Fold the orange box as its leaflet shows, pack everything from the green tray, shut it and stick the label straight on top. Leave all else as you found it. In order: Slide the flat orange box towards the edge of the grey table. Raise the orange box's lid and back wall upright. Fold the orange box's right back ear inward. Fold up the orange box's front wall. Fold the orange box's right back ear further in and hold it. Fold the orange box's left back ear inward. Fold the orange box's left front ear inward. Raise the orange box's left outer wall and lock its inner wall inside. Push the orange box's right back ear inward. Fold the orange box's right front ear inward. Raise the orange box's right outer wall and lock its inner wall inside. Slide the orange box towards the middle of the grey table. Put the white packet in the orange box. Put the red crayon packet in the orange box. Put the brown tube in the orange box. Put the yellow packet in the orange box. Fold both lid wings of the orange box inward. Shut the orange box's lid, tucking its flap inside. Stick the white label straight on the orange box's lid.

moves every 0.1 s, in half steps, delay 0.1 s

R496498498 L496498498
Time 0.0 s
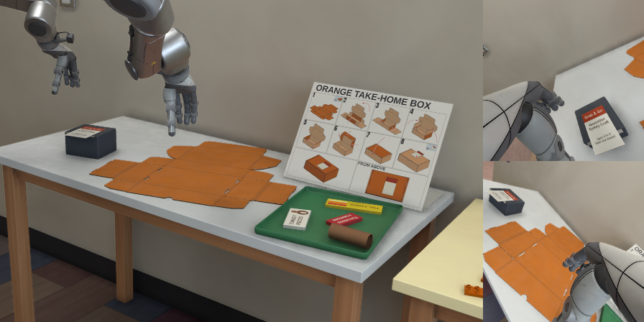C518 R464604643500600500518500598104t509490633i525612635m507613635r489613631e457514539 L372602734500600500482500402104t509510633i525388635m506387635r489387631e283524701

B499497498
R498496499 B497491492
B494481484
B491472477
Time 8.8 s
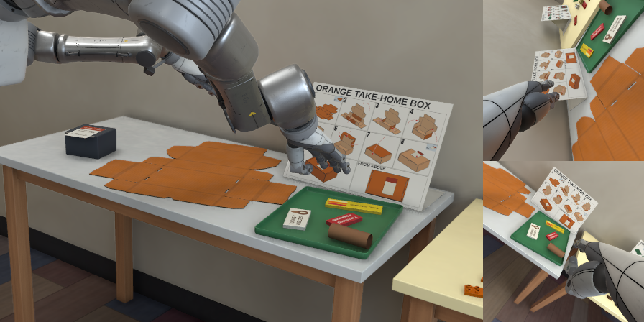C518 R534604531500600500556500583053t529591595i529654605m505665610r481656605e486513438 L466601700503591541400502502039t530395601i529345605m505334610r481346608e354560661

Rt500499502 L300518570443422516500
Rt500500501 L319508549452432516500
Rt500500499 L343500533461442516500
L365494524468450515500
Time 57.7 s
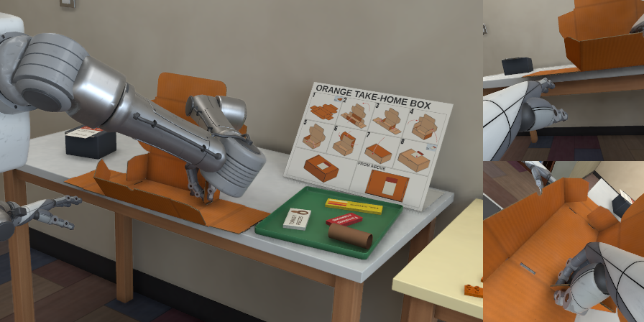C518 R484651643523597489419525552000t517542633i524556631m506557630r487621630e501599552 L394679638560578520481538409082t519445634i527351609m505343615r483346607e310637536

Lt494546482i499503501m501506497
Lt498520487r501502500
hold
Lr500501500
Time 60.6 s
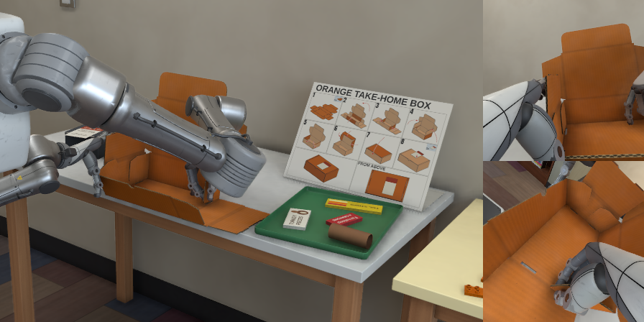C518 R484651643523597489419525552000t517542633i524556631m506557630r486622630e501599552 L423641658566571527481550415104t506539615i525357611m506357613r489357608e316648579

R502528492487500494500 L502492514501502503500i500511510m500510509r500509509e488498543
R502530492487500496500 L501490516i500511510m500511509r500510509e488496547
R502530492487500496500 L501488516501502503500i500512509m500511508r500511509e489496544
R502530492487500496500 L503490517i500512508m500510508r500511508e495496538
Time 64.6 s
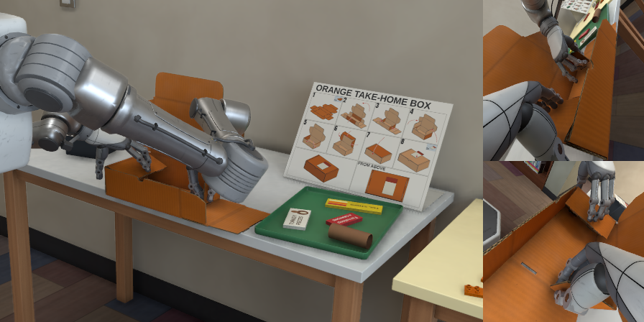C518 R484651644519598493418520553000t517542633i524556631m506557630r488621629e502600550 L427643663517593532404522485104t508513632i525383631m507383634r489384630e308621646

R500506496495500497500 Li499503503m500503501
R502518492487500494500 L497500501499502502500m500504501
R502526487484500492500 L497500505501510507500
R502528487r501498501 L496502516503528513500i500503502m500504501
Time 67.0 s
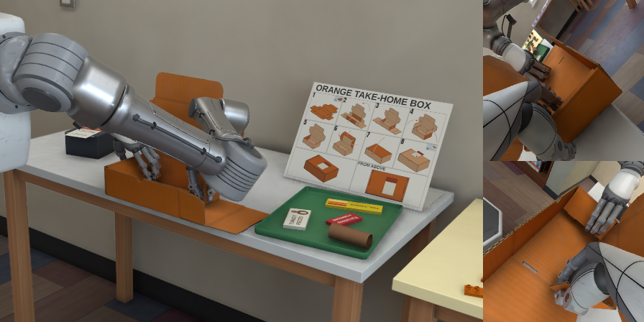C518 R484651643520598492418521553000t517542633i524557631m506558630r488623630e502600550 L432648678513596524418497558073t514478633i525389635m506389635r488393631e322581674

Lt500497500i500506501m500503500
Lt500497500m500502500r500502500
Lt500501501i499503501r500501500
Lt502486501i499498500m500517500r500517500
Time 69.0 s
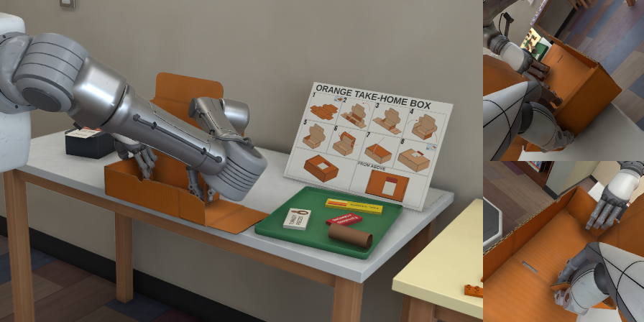C518 R484651643520598492418522553000t517542633i524557631m506558630r488623629e502600550 L433648679514596526419496558033t517461635i526396637m506426633r487432627e321581673

L491512504491504482500
L491512504490506479500
L489510504490506479500
L489508504491506478500
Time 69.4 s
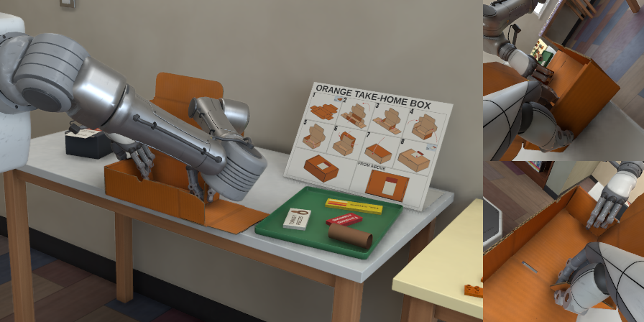C518 R484651643520598492418522553000t517542633i524557631m506558630r488623630e502600550 L432649679525595520421508561033t517460634i526396636m506426633r487431627e318582673

L492508503490506479500
L494508504492502485500
hold
hold
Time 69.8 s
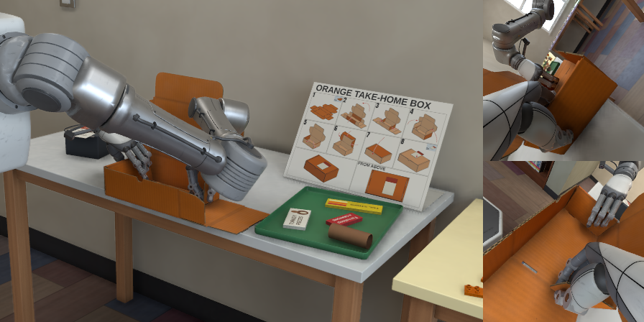C518 R484651643520598491418522553000t517542633i524556631m506558630r488623630e502600550 L432649679539591513426522564031t517458634i526396636m506426634r487430628e314586671

hold
Lt501494499i499500499m501504502r502511498
Lt502491499i500509501m501511500r502515494
Lt503485496i501519501r501515494
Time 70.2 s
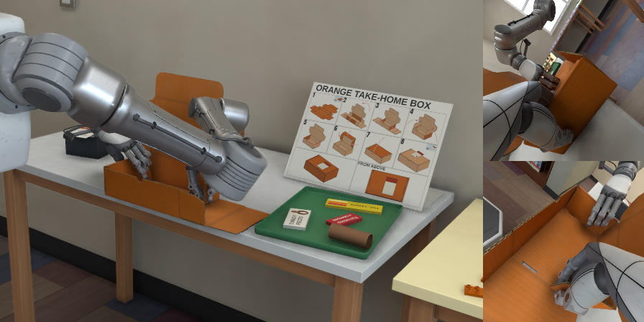C518 R484651643520598491418522553000t517542633i524556631m506558630r488623630e502600550 L431649679539591513426522564030t517459634i525397636m507427635r487430629e313586671

Lt504479493i504519501r501514494
L497508501t504478492i501519499r501514495
Li499519498
Li497518496r501514495
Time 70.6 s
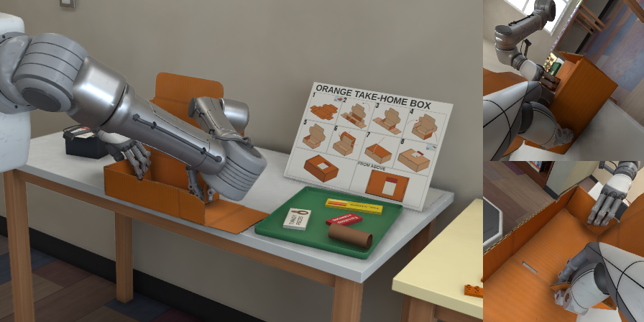C518 R484651643520598491418522553000t517542633i524556631m506558630r488623630e502600550 L431649679539591513426522564017t517458635i528422637m507428636r488430629e313586671

Li497518495m499510497
Li497517495m499508497
Li497517494r501511496
hold
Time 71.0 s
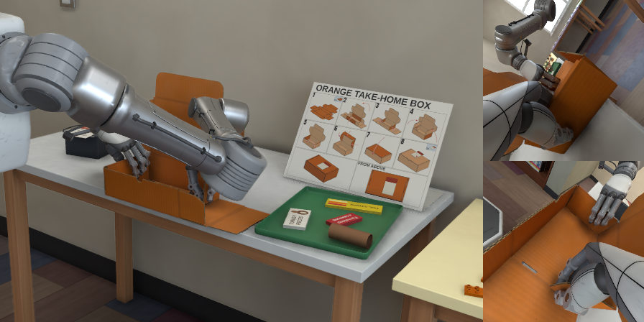C518 R484651643520598491418522553000t517542633i524556631m506558630r488623630e502600550 L431649679539591513426522563008t517457635i526432635m506433635r488434628e313586671

hold
Lt501496498m500504499r500509497
Lt501495497i498510496r500508497
L501504498504498506500t501497499i499504499m500501500r500503499
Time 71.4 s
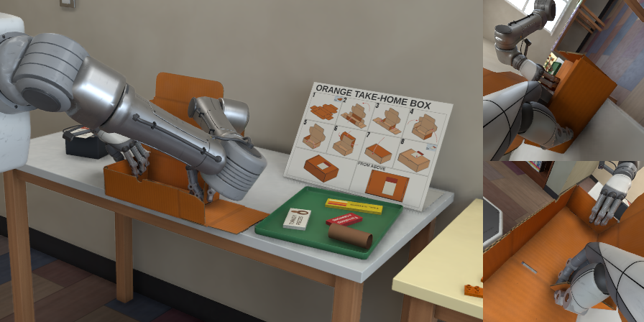C518 R484651643520598491418522553000t517542633i524556631m506558630r488623630e502600550 L431649679539591513426522563005t517457634i525435634m506435634r488436628e313586671

L501502498506494514500t500498500i500498500m500498500r500498500
L502500496508492520500t500498500
R503530490 L504498497508490520500t500499500i501498500m500498500r500498500
L504500496508492520500m500498500r500498500
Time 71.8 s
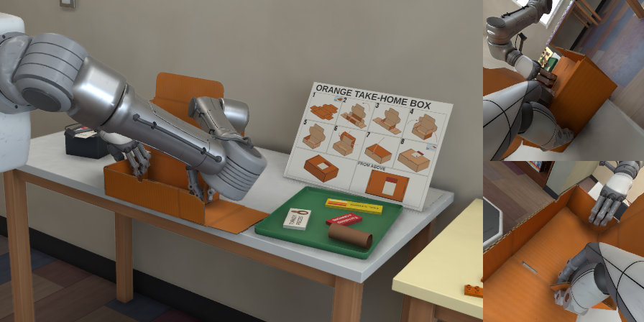C518 R484651643520598491418522553000t517542633i524556631m506558630r488623630e502600550 L431649679529594519422512561008t517459635i525434634m506434634r488434628e316582672

L504502497508492520500t500501500i500498500m500497500r500497500
L505506498508494520500t499507499i500494500m500494500r500493501
L507506499508494520500t498514499i500489501m500490501r500488502
Lt498515500i499488501m500489501r500487503
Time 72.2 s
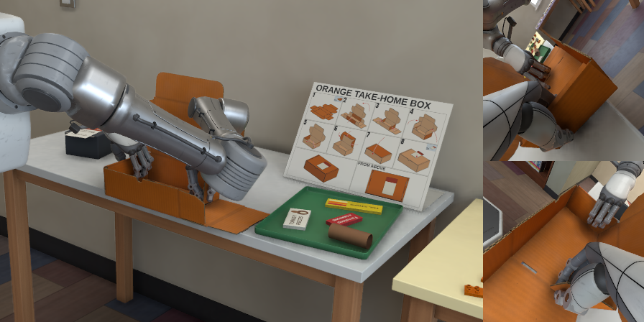C518 R484651643520598491418522553000t517542633i524556631m506558630r488623630e502600550 L431650679516596524418499558014t517461634i526431634m506430634r488430628e320581673

L501502498502498505500i499493501m500493501
Lm500498500
Li500501500m500501500r501500500
L502500501t501495500i500504500m500505500r500504500
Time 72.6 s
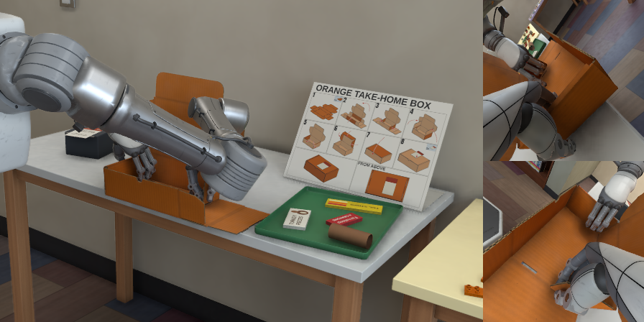C518 R484651643520598491418522553000t517542633i524556631m506557630r488623630e502600550 L431651678510596527417493556039t514475634i525420635m506420635r488418631e323581674

Lt503482500i502509501m501509502r500509502
Li500518495m500517493r499517495
Lt502489500i499518495m499517493r499517495
Li497517494m499516492r500517493
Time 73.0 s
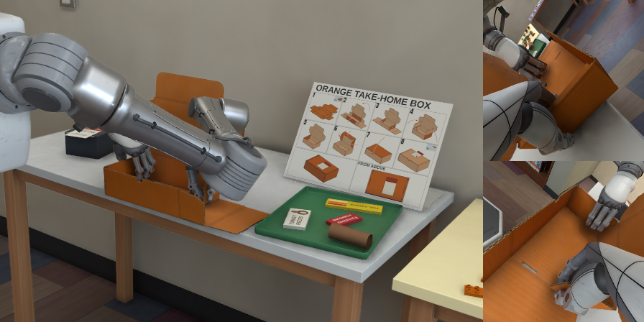C518 R484651643520598491418522553000t517542633i524556631m506557630r488623630e502600550 L431651679510596527417493556014t517461635i526431635m507431634r488428631e323581674

Li497516493m499515491r501515492
Lt501496498i497516492m499515490r501515491
Lt502492497i498516492m499515490r501514491
Lt503486495i498515491m501514489r500514490
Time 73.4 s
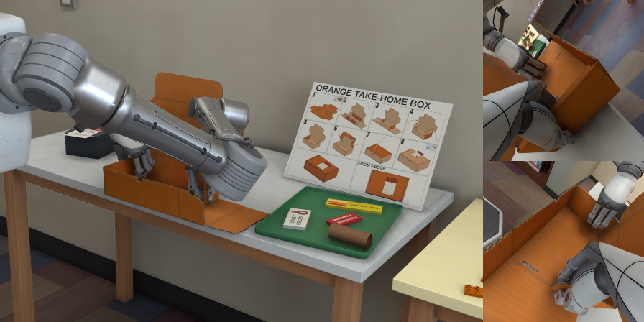C518 R484651643520598491418522553000t517542633i524556631m506558630r488625629e502600550 L432651678510596526418493556004t516463636i524442630m505443627r488444624e323581673

Rr500498500 Lt504479493i497515491r500514490
Rr499498499 Lt506471490i495514491
hold
Ri499494498r500490504
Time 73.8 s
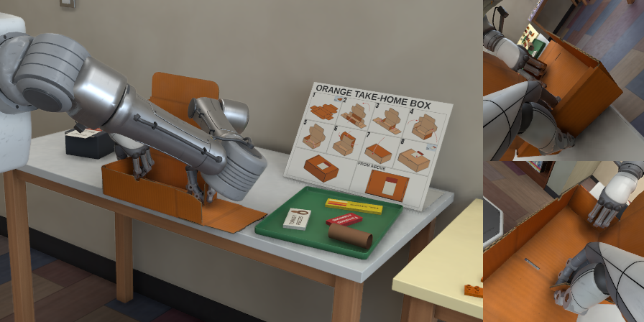C518 R484652643520597491418522552000t517542633i524556631m506560631r487630625e502600551 L432651678509596526418493556003t516467636i524447628m505447624r487449621e323581674

Ri499493497r500482507 L496496503501498498500t501496499i500501502m500499504r501499503
L491496504509500487500t501495498i501488507m501488510r501486510
L484496505518504473500i501487507m502486511r501484510
L483500503526506466500t501495498i500486506m502487509r502486507
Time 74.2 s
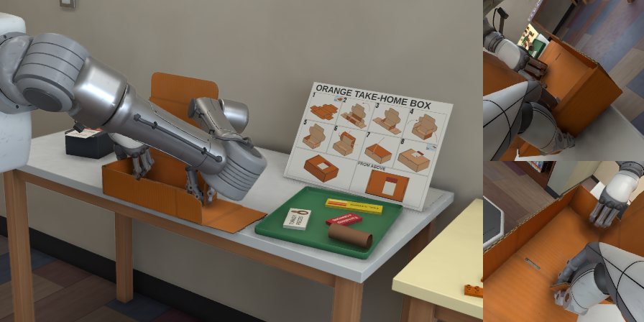C518 R484652643520597491417522552000t517542633i524555631m506559631r486628625e501600551 L431650679515594530418495557009t516465635i525439634m506440632r488440629e317583672

L487504500529506463500i500495502m501497502r501496502
L491508496530506466500t500501500i500502499m500502499r500502500
L494510495529504470500i500505498r499504499
L498512495522504478500t500502501m499503499
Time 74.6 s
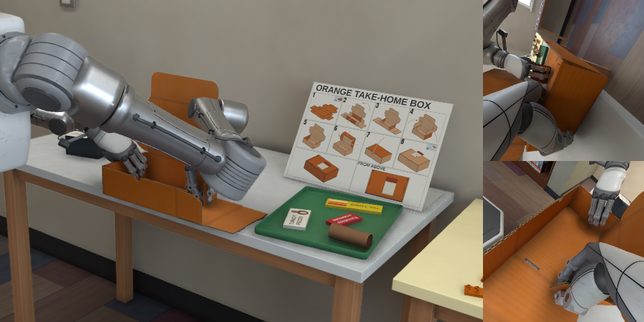C518 R484652643520598491417522552000t517542633i524555631m506559631r486628625e501600551 L429650680535582545420502560012t517461633i525432637m507433637r489433632e308592667

L497512496516502486500i500503499
L496516498513500491500
L495522497513500491500i500501500
hold
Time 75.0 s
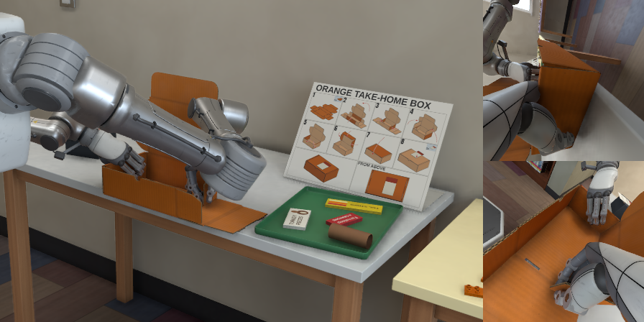C518 R484652643520598491417522552000t517542633i524555631m506559631r486628625e501600551 L430650679544572553421504561011t516463634i525436635m506436636r488435632e303601661

hold
L495522502509502496500
hold
Rt503516493i499494497m500491496r501486506 L495520502i500499500m500499500r500499500
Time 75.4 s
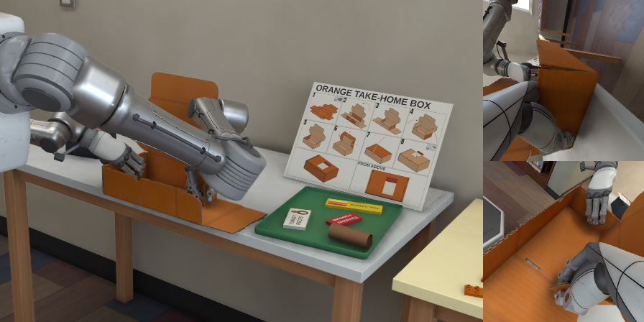C518 R484652643520598491417522552000t517542633i524555631m506559631r486628625e501600551 L430651679544572554420504560011t516463634i525436636m506436636r488435632e303602660

Rt501507498i500498499m500496499r500494503 L496516503503502499500t499504500i500496500m500496500r500496500
Rt500499500i500501500m499500500r500499500 L498510504496502504500t499507500i500492500m500492500r500492500
Rm500501500r500499500 L500502504489502508500t498510500i500490500m500490500r500490500
Ri500501500m500501500 L502494505486502511500t498510500i500489500m500489500r500489500
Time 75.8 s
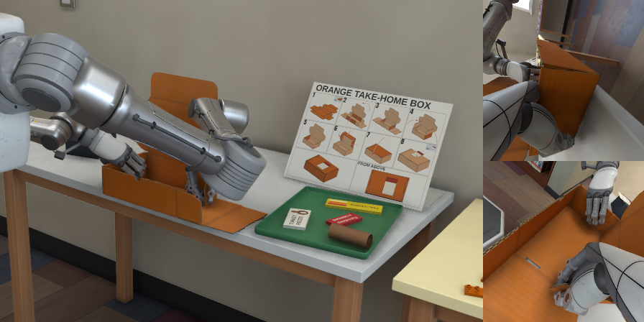C518 R484652642520597491418522552001t517540633i524556631m506559631r486630624e501600551 L430651679542575551420503560019t516467634i525432635m506432636r488431632e305599662

Rt500500499i500502500m500501500 L504490502479502516500t498511500i500489500m500489500r500490500
Rt500499499i500503500m500502500 L504490496473500522500t498511500i500489500m500490500r500490500
Rt499493500i501508502m500508501r500493505 L504494491471498528500t498511500i500490500m500490500r500490500
Rt498487501i501515503m501514503r501487508 L505496489471496530500t499509500i500491500m500491500r500491500
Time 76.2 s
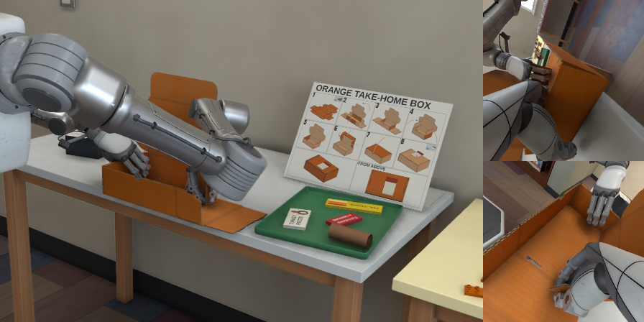C518 R485652642521597490418523553005t517539632i524558631m505561631r487632622e502600550 L430650679533586538420503560047t513481635i525417636m506417636r488417632e310586670

Rt497485501i501518503m501516503r501485508 L505496489474496530500
Rt498485501i500517502m501514502r502476510 L507496486479496525500
Rt498487500i500515501m500513501r502473510 L508496484482496522500
Rt498490500i500517501m500511501r502471510 L506496483486496520500
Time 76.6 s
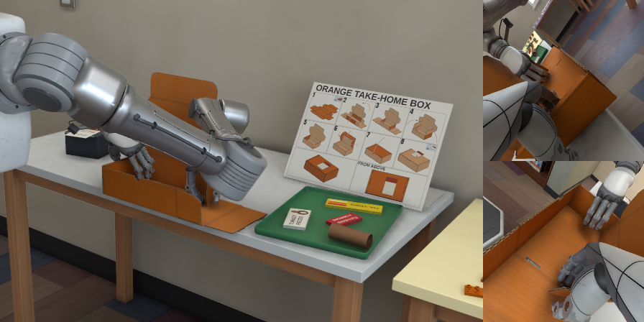C518 R484652643520597490418522553041t514521634i525576634m507580634r487629625e501600551 L430650675512597521418498557065t512489635i525408636m506409636r488408632e323576675

Ri500517501m500510501r502469510 L506498483488496519500
Ri500517501m500509501r502469509 L506500483488494519500e540486504
R505524489i500515501r502468508 L508508488491496513500
R505520489i500513500r501469506 L505518494495498506500
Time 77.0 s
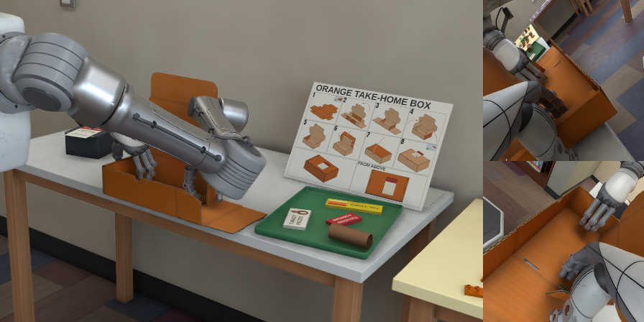C518 R484651643520597490418522552058t512513634i524586635m506589635r488621629e501599551 L430650672500599513417492555065t512489634i525408636m506409636r488408632e328574676

R505516489i500512500r501470504 L503524499
R505510489488502492500m500498500r501474503 L502520496
R507490490497502496500i501506500m500496500r501485501 L499520497
R506466492509500500500i502503500r500512499 L498520499
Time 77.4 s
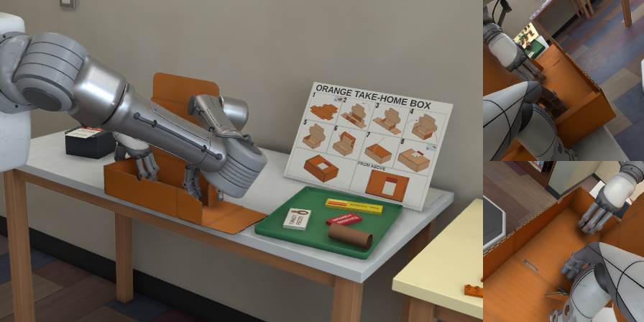C518 R484650642521597488418524552065t512513634i523595635m506592635r489591635e502598551 L432652671498599510417493555064t512489635i525410635m506409636r488408632e330575676

R508442493519500503500i501496500r499519498 Li500496501
R512436490520500505500i500492500r499518497 L496520500504500504500
R530446479513504506500i500492500r499511497 Li500494501
R551462465504510509500
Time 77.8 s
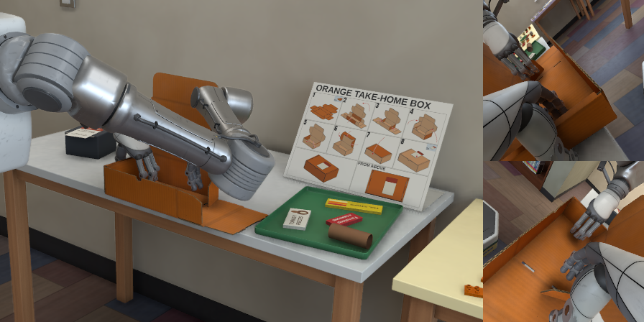C518 R486641641519598499418517554062t512513634i525594635m506589635r489607633e506597545 L432652671499600509417494555063t512490634i525412635m506409636r488408632e330575676

R565482450498516508500 Li500493501
R570500436495520506500r500501500 Li500492501
R570518426491522504500
R571528419491524504500 Li500491501
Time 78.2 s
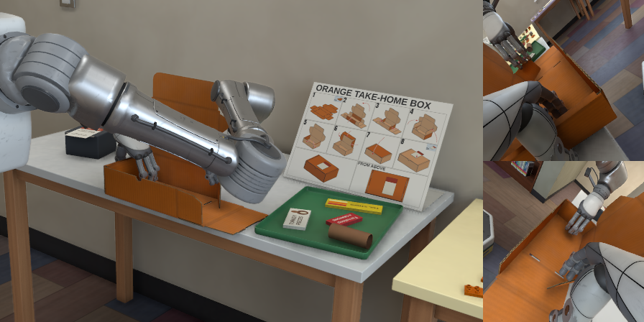C518 R498636631514599498423512563060t512513634i525589635m506589635r488613631e510594533 L432652671499600509417494555063t512490634i525412635m506409636r488408632e330575676

R574532418491524504500 Li500490501
R570532421490524502500 Li500490500
R549520446493516501500 Li500489500
R521508477 Li500488500
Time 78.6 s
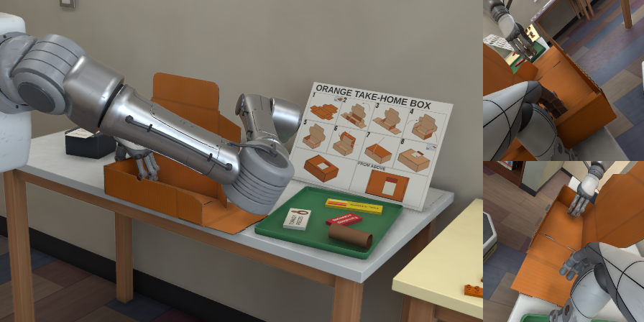C518 R513642614510599490434514574060t512513634i525589635m506589635r489613631e512593517 L432652671499600509417494555063t512490634i525412636m506409636r488408632e330575676

Li500488500
Li500488500
hold
Li500489500
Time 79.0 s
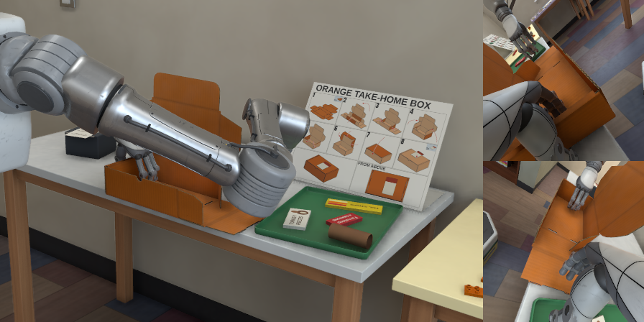C518 R516643611509599488436515576060t512513634i525589635m506589635r489613631e513593515 L432652671499600509417494555065t512490634i524409635m506409636r488408632e330575676

Li501489500
Rt500503501i500504500m500501500
Rt503520502i501518498m500513502r500503499
Rt508549496i502539490m500537499r498515495
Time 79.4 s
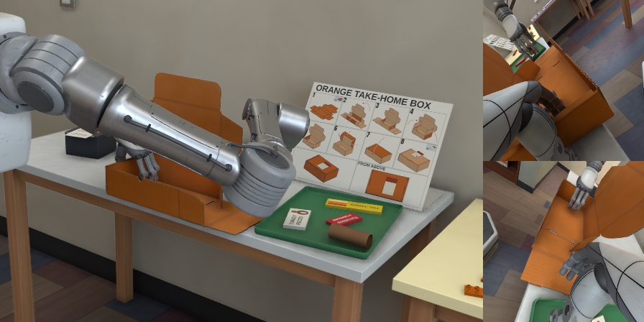C518 R516643611510599488436515576060t513515634i525592635m506590636r489613631e513593515 L432652671499600509417494555066t512490634i524407636m506409636r488408632e330575676

Rt513571480i503549480m499557487r495528488
Rt514568466i502542475m498556475r494534480 Li501493500
Rt509541474i501522482m498536477r495520486
Rt504515487i501509490r497510491 Li501495500
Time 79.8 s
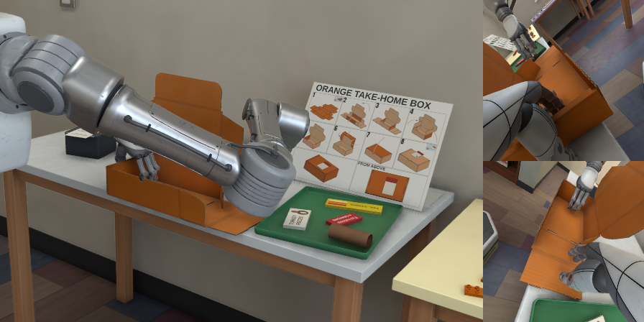C518 R516643611510599488436515576046t526585618i528644616m506649624r484643618e513593515 L432652671499600509417494555066t512490634i524405636m506409636r488408632e330575676

Rt501505495i501505495m500505495r499506493
Rt501504495 Li502496500
R492510503500506500500t501504496r500503496 Li502497500
R478530509500518500500
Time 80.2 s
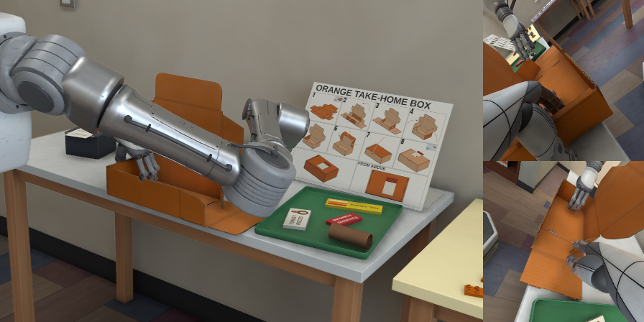C518 R516643611510599488436515576042t530602603i529655605m505665610r481655607e513593515 L432652671499600509417494555067t512490634i525405635m506409636r488408632e330575676

R461536512500522500500i500500499 Li501498500
R448524510500518500500
R438508507500512500500i500500499 Li501499501
R429502512500508500500
